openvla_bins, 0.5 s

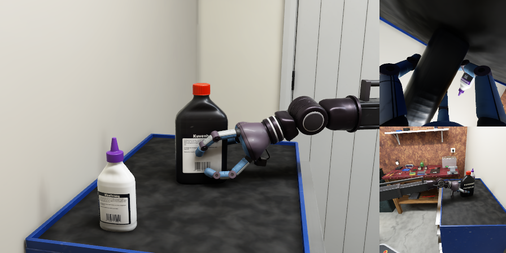R 35 74 918, -91 40 7, 4 25 -97, 58, tips 0 -54 147, 24 16 145, -24 17 145. Camera 357, 0 -97 -25

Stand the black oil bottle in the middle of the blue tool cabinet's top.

132 122 127 126 127 134 170 128 120 128 145 138 129 110 137 129
